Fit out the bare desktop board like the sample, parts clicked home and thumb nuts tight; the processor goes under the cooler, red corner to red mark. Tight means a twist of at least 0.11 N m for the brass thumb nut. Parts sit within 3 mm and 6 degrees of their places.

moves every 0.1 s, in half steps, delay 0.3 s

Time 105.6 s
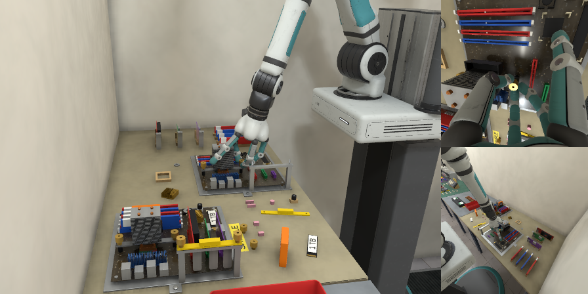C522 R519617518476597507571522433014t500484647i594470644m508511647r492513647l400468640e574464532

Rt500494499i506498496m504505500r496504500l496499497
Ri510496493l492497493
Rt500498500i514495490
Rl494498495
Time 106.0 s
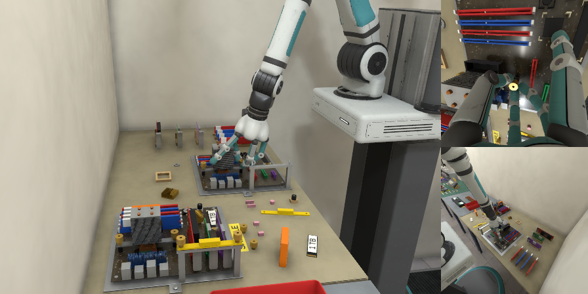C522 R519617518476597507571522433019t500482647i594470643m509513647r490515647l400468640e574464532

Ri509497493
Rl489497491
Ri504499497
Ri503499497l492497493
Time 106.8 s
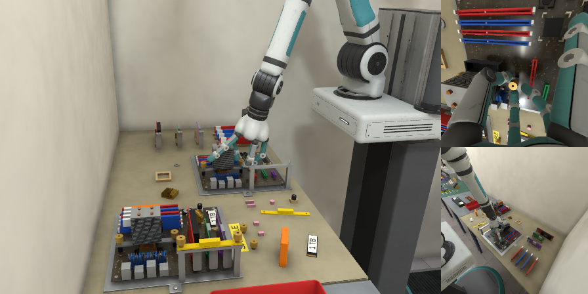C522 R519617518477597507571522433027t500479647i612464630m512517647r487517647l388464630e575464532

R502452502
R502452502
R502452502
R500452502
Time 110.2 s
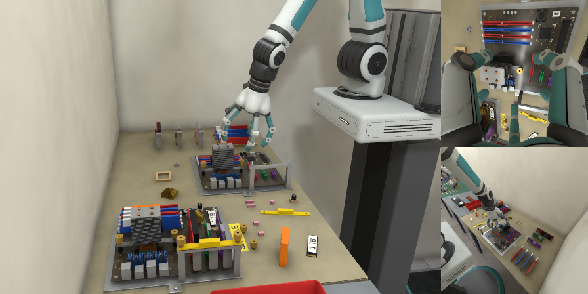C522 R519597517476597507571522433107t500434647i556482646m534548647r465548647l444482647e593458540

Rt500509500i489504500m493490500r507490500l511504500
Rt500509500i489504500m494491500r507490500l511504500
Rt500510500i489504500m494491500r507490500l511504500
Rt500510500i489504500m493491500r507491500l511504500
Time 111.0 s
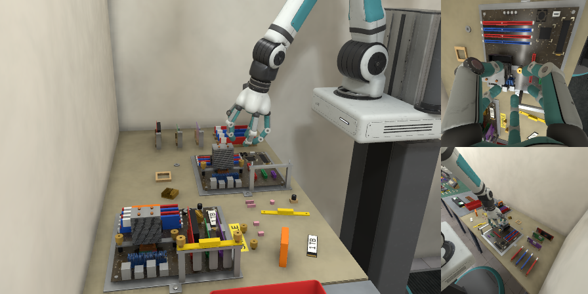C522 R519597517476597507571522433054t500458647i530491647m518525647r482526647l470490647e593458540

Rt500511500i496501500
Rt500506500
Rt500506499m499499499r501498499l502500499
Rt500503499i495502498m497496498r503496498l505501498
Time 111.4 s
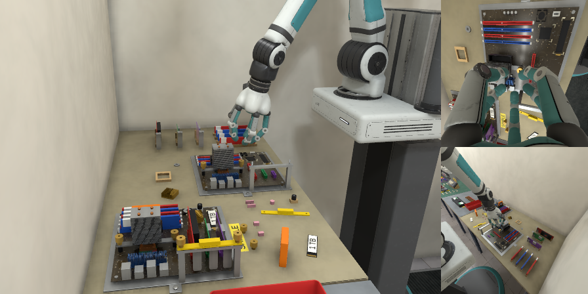C522 R519597517476597507571522433034t500472647i523493647m514519647r486519647l478493647e593458540

Rt500506498i491503496m494493496r506492496l509503496
Rt500499500i500500499m500501500r501500500l499500500
Rt500500501i504499501r498503501l497499501
Rm503504502r497504502
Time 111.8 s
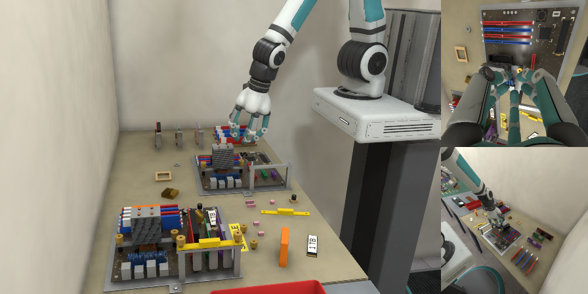C522 R519597517476597507571522433023t500478646i517495645m511515645r489515645l483494645e593458540

hold
hold
B500503500
B501512500
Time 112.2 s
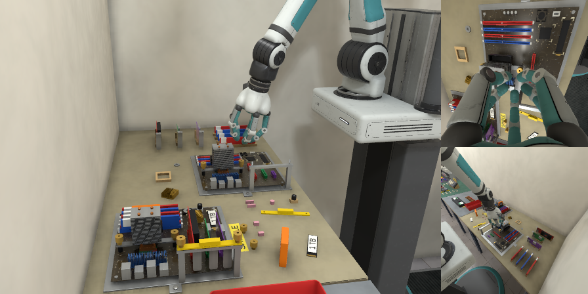C522 R519597517476597507571522433027t500478647i520494646m512517646r488517646l480494646e593458540

B503525500
B504538500
B505549500
B506556500
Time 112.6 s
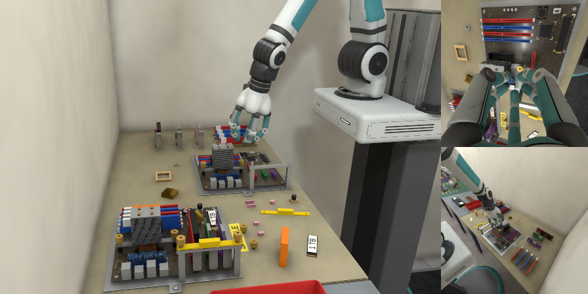C522 R519597513476597506571521433027t500478647i521494646m513517647r488517647l480494646e593458534

B507560500
R500498502 B507561500
B506559501
B506554501
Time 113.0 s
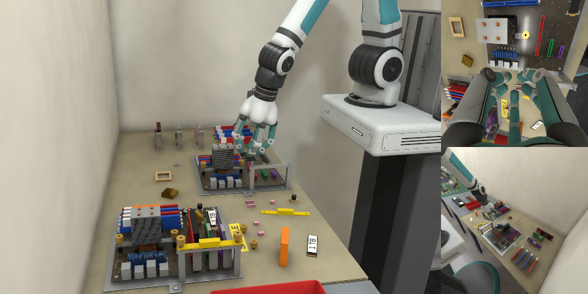C522 R521597488476597506571522433027t500478647i521494646m513517647r488517647l480494646e595458510

B505546500
B504536500
B502525500
B501512500
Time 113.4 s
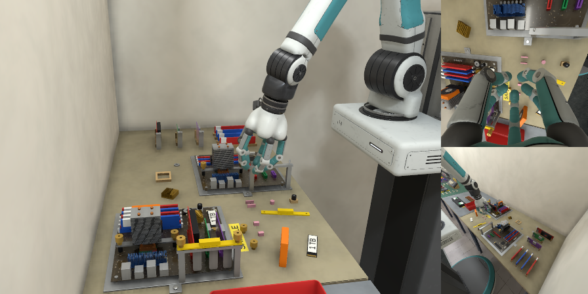C522 R522597463476597507571522433027t500478647i521494646m513517647r488517647l480494646e597458486

hold
hold
hold
hold
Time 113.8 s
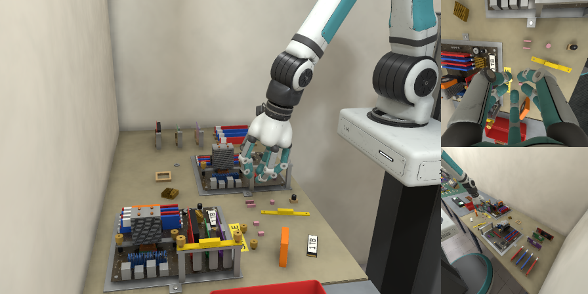C522 R523597457476597507571522433027t500478647i521494646m513517647r488517647l480494646e598458479

hold
hold
hold
R497490518496506502500
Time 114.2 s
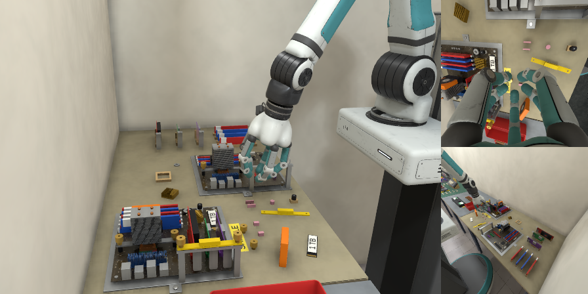C522 R523597457476597507571522433027t500478647i521494646m513517647r488517647l480494646e598458479

R491482538492516504500
R480482563486530507500
R469488581480544509500
R466492595472558509500
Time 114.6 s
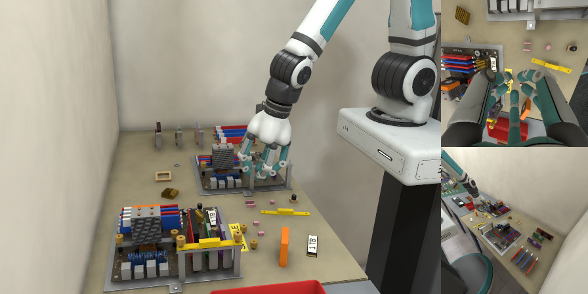C522 R522595461475597505567521428027t500478647i521494646m513517647r488517647l480494646e600457481

R466494601466568509500
R478496595466566509500
R491500584470558507500
R501502576470554505500
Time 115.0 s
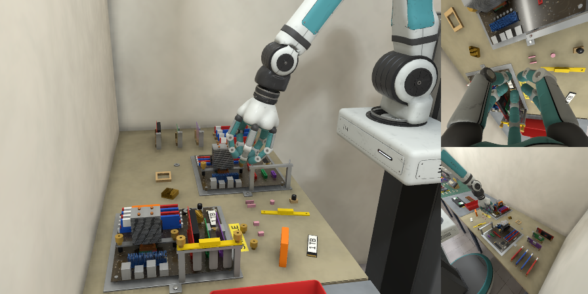C522 R515593480470595497530506405027t500478647i521494646m513517647r488517647l480494646e601457486

R511504574468554503500
R519508573468554503500
R527516575466556501500
R533530583462560499500
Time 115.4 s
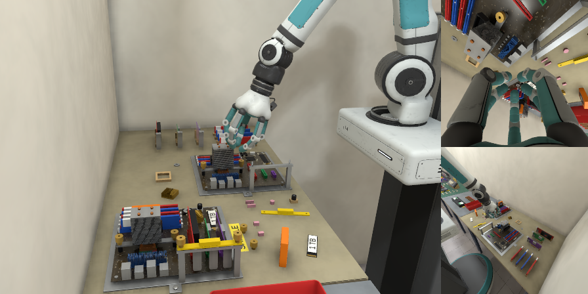C522 R514593497463592488487482402027t500478647i521494646m513517647r488517647l480494646e600457490

R533542583460558498500
R525556567466550497500
R514562546474538497500
R507554522482524499500
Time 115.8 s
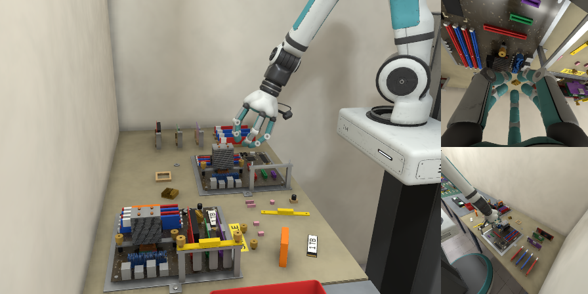C522 R521600515456587480448457426027t500478647i521494646m513517647r488517647l480494646e595459498

R502538508490514498500
R502518502
R502504500500502500500
hold
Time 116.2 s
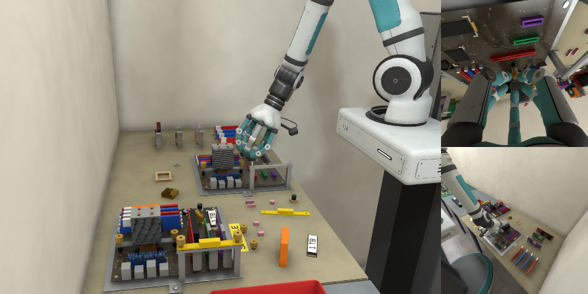C522 R522611521452585476434448446027t500478647i521494646m513517647r488517647l480494646e584465510

hold
hold
hold
hold
R500498498
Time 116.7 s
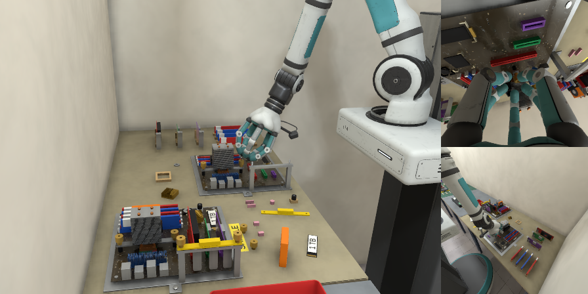C522 R522612521452585477434448446027t500478647i521494646m513517647r488517647l480494646e583465511

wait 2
R496506496
R492514492
R490518490
R492516490
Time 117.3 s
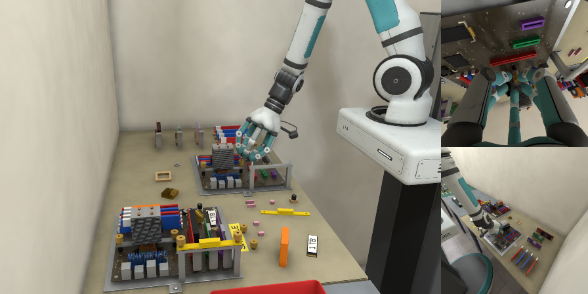C522 R522612521452585477434448446027t500478647i521494646m513517647r488517647l480494646e582465511

R492516492
R492514492t500502500i499500501m499499500r501498500l501500501
R494508494t500505500i496501501m497496500r503496500l504501501
Rt500505500r499501500
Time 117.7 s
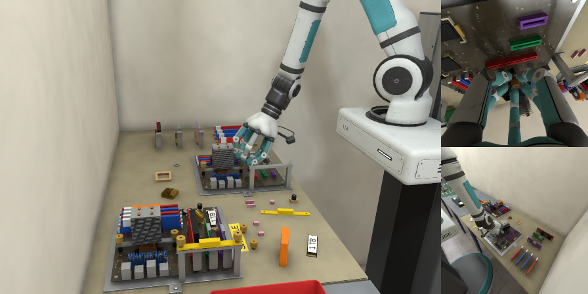C522 R520616519452585477434448446027t500478647i521494646m513517647r488517647l480494646e578468513

Rt500505500i494502500m497496500l506502500
Rt500505500i494502499m497496500r499503500l506502499
Rt500505500i494502499m497496500l506502499
Ri494502500m500499500l501501499
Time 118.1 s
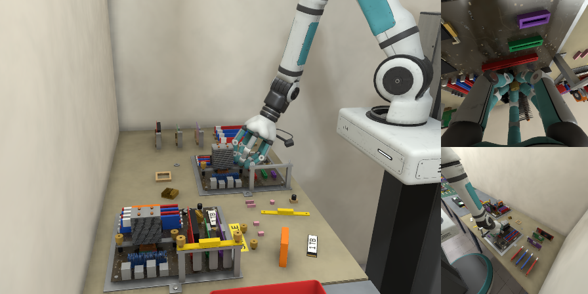C522 R519617518452585477434448446018t500484647i517495647m510514647r488514646l484495647e577468513

Rt500502499i498500499m498497498r501501500l504501498
Rt500505497i494502496m495493495r504496498l509503495
Rt500508495i490503493m492489493r507492495l514504493
Rt500509494i488504492m491488492r507491494l515505491
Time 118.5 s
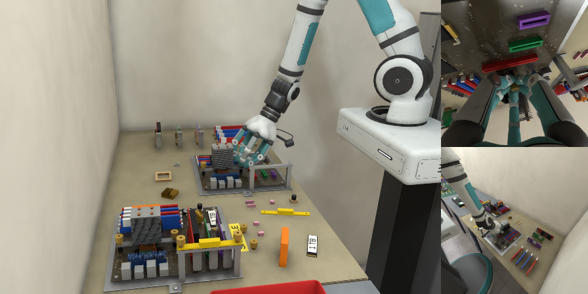C522 R519617518452585477434448446016t500487648i513496648m509513648r488515646l485495648e577468513

Rt500509495l514505492
Ri489503493
Rm491490493
R498498500496506498500
R498500500478538489500
R498500500459570480500
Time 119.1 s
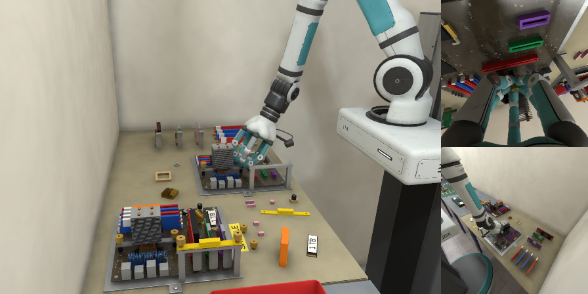C522 R519617518452585477434448446014t500487646i512497646m509512647r489514646l486495647e577469513

R500498500451586476500
R500498498451590476500m488491492r504490495l513503493
R500498498449590476500
R500498500449588476500i490506493m485492491r502490495l513501493
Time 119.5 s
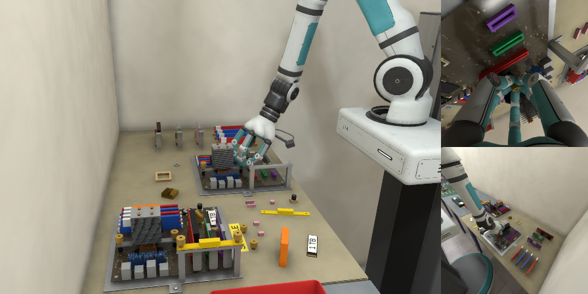C522 R519618518452585477414450495014t500487647i512495646m512511647r491515645l487497646e577469513

R500498502449588476500i490506494r501491496l513500494
R500498502449588476500i490507493m483493491l513498494
R500498502449590476500
R502498502449590476500t501508495i488508492r501494498l512501494
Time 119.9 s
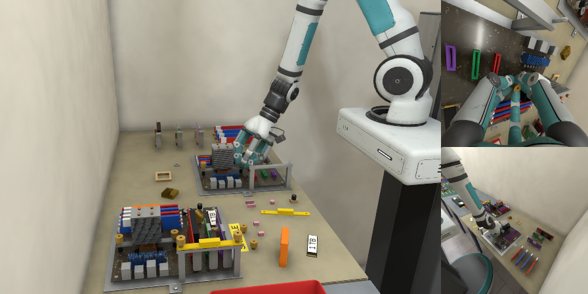C522 R519618518453585477428478566013t500487647i513495647m512510647r492513644l487497646e576469512

R502498502449588478500
R502498502449588478500m488490492r501496500l511505494
R504498502449590476500
R504496502449590476500t501509495m490490493r504497498l510507494
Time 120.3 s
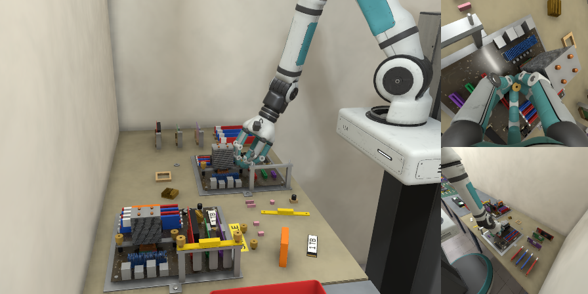C522 R518618518453585477486519597011t500487646i513494647m508512646r490510643l488493646e576469513

R506496502449588476500
R506498502449588476500
R506498502449590476500
R508496502449590476500t501509495m491489492
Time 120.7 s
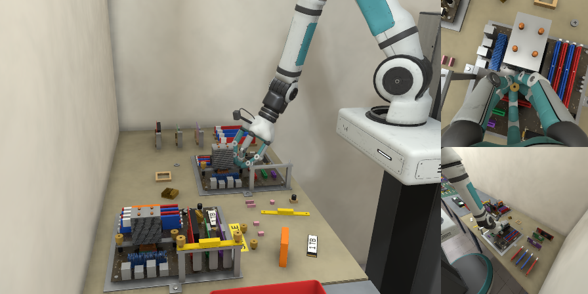C522 R518618518452585477553549570013t500487647i512494647m508512646r489511645l488494647e576469513

R508496500449588476500
R508496500449588476500t501509495i490508493m487491492r504494497l512504493
R508498498449588476500t501509495m484493491l513504492
R510498496449588476500t501508496i492507495m482496492r506493496l514503492
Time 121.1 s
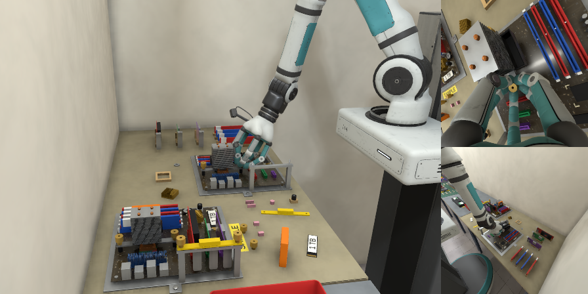C522 R518618518452585477587549500014t500487647i511495646m512509647r489512645l487495648e576469513

R510498496447588474500i491503495m487495494r506492495l514504492
R510496494447588474500
R508496492449588476500t501505497m489497495r507490493l513506491
R506496492449588476500
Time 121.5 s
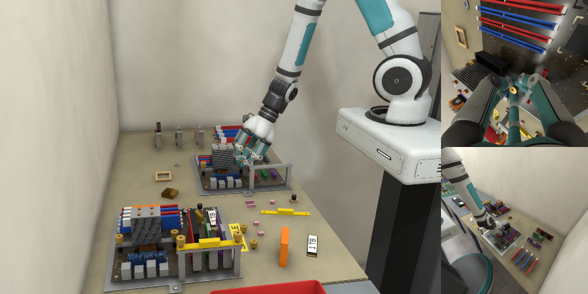C522 R518618519452585477568520430011t500490645i509496644m512505645r488514646l487494647e576469513

R506496492449588476500
R504496492449588476500t501505497i493506495m487500496r504489493l512505492
R502496492457572482500
R500496494478536493500
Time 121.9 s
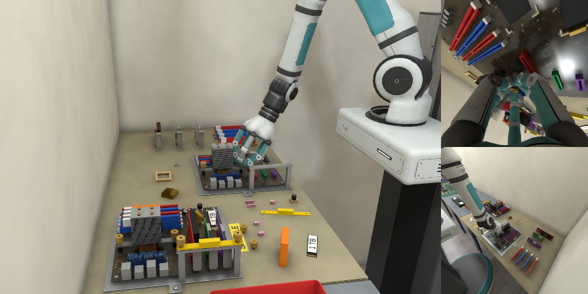C522 R519618519453585478508479403012t500490645i508494644m513503644r489515647l488495647e576469513

Rt501504498i493507495r507487491l511506493
R498498494498500500500
hold
hold
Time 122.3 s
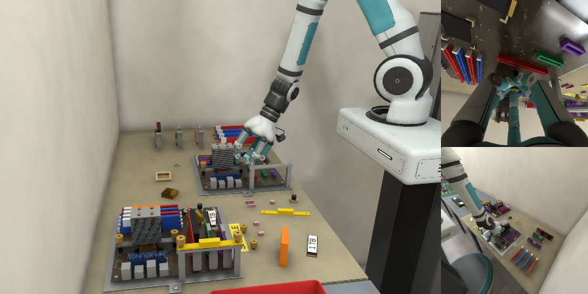C522 R519618519452585478474462411012t500490645i509495644m512504645r487515647l488495646e577469513

R500500498500500500500
hold
R500498498
Rt500502499m488499496r508487492l511506494
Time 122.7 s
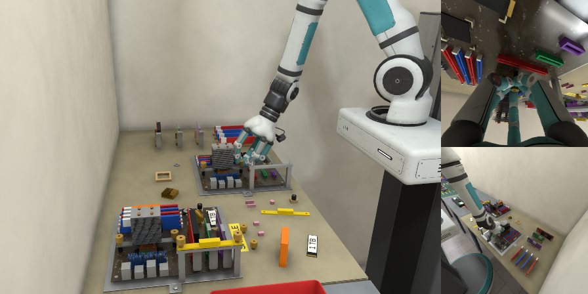C522 R519618519453586478473462412012t500491645i509496644m512505645r487515647l488496646e577469513

R500500500500500500500
hold
Rm487499495r508487491l511506493
Rt500501500i495506496m486499496r509487491
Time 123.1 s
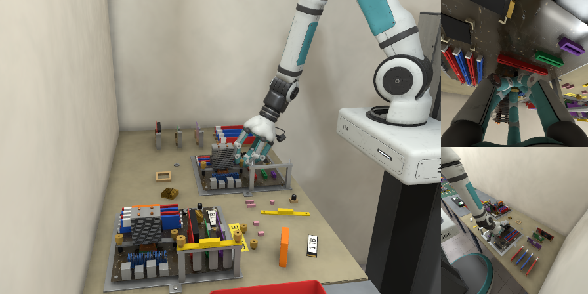C522 R519618519453586478472462412012t500491644i509496644m512505645r487516647l488496646e577468513

R500500500500500500500t500500499m485499495
Rt500499500i496506496m484498495l510506493
Ri497505496
R500498500m483498495l510506494
